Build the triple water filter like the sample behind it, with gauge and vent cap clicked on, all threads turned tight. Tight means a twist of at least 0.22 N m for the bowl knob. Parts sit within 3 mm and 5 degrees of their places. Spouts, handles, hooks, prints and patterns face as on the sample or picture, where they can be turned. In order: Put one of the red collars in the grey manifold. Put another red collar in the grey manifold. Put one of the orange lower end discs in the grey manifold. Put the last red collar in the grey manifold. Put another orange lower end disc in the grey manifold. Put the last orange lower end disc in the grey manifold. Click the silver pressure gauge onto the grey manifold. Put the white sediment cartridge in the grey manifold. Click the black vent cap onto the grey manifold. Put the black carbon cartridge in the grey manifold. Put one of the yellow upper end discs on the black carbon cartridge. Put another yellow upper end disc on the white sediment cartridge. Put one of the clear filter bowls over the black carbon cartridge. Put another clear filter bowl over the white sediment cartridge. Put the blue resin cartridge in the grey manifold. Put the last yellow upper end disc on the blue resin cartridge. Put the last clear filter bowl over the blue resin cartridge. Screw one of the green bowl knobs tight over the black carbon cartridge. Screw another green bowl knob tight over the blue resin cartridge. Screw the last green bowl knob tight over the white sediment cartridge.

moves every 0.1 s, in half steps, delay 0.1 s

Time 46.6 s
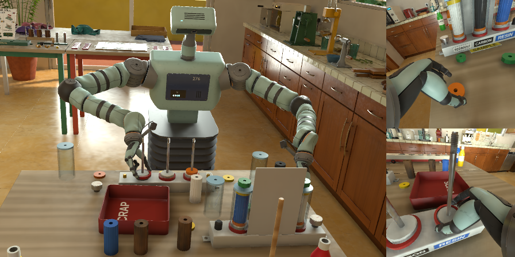C522 R467666558554577466447500415035t513506605i513570605m506538553e390616623 L595673550453587482464500593038t513496605i513427605m505464562e621627652

R501500503t500499500i500501500 L499520502t500496500i500504500
Rt500499500 L499510502t500496500i500504500
Rt500499500i499502500 Lt500496500i500505500
Rt500498500i500502500
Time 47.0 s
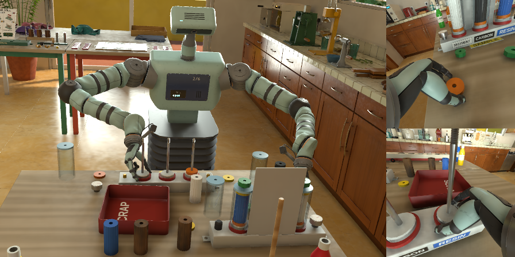C522 R467667558555577466447500415038t513504604i513572605m506538553e390616623 L595677550453587482464500593032t513492605i513430605m505464562e620628652

R499498502t500495500i500506500m500500501 Lt500496500i500505500
Rt500490500i500510500m500499505 Lt500496500i500505500
R499494502500498500500i500508500m500498506 Li500505500
R493476506500496500500m500499506 Lt500496500i500506500
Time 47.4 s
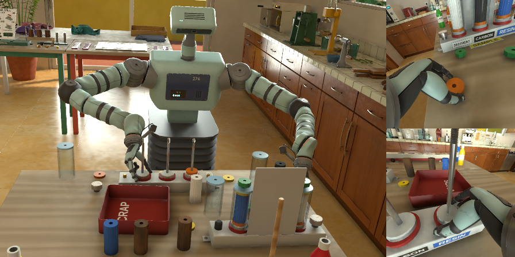C522 R467667558555577466448500415050t513496605i513580606m506537555e390616623 L595677550453587482464500593026t513488605i513435606m505464562e620628652

R481460512501494503500t500503500i500497500m500500506 Lt499496500i500506500
R451462522502484505500t500510500i500495500 Lt499495499i500506499
R423470533504472508500t500511500 L499494504t500486498i501515497m500500498
R409482538505468508500t500503500i500496500 L496472505t502477494i503523493m500500497
